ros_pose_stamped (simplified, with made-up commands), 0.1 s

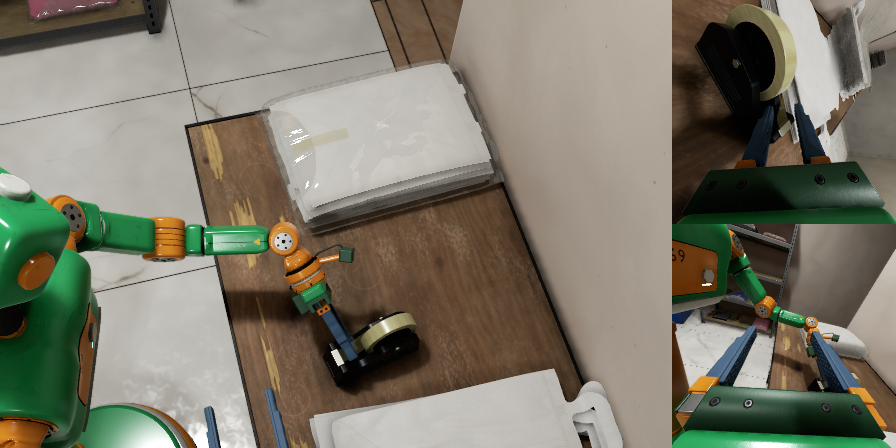R 357 -69 281, -24 97 -7, 95 25 16, 80. L 529 94 76, 51 -69 -52, -3 -61 79, 30. Camera 451 -440 1567, 3 46 -89, 100 0 3
right_pose: {position: {x: 0.3567, y: -0.0687, z: 0.2813}, orientation: {x: -0.400, y: -0.612, z: -0.462, w: 0.502}}
right_gripper: {position: 0.0800}
left_pose: {position: {x: 0.5292, y: 0.0943, z: 0.0763}, orientation: {x: 0.864, y: 0.105, z: 0.245, w: 0.427}}
left_gripper: {position: 0.0300}

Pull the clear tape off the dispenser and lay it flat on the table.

right_pose: {position: {x: 0.3567, y: -0.0687, z: 0.2812}, orientation: {x: -0.400, y: -0.612, z: -0.462, w: 0.502}}
left_pose: {position: {x: 0.5339, y: 0.0886, z: 0.0722}, orientation: {x: 0.864, y: 0.106, z: 0.247, w: 0.426}}
